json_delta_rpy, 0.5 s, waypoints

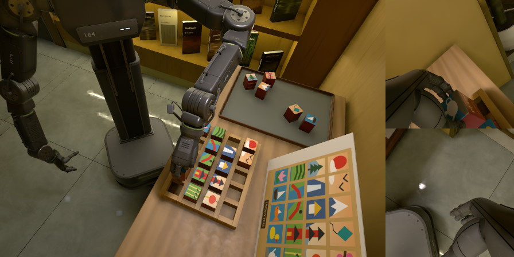R 180 -332 548, -40 68 -61, 43 -45 -78, 81, tips 13 -10 103, 18 89 104, 3 90 105, -11 90 102, -24 88 86. L 601 81 1001, -1 0 -100, -75 66 1, 39, tips 13 -13 104, 20 -65 105, 5 -65 105, -9 -36 47, -18 -36 43. Base. Camera 888 -24 1608, -53 25 -81, 37 93 4

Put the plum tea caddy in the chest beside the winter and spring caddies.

{"right": {"position": {"x": 0.0, "y": 0.1, "z": 0.1}, "rotation": {"roll": 0.0, "pitch": -0.1, "yaw": 0.0}, "thumb": {"thumb_x": 0.0, "thumb_y": 0.1, "thumb_z": 0.0}, "index": {"index_x": 0.0, "index_y": -0.1, "index_z": 0.0}, "ring": {"ring_x": 0.0, "ring_y": -0.1, "ring_z": 0.0}}, "left": {"position": {"x": 18.7, "y": -22.6, "z": -34.3}, "rotation": {"roll": -0.1, "pitch": -0.8, "yaw": -3.6}, "grip": 0.30, "thumb": {"thumb_x": 1.5, "thumb_y": -18.7, "thumb_z": -3.9}, "index": {"index_x": -0.7, "index_y": 8.6, "index_z": -1.1}, "middle": {"middle_x": -0.2, "middle_y": 8.9, "middle_z": -2.6}, "ring": {"ring_x": -0.1, "ring_y": -0.1, "ring_z": -0.4}, "little": {"little_x": 0.3, "little_y": 0.0, "little_z": 0.2}}}
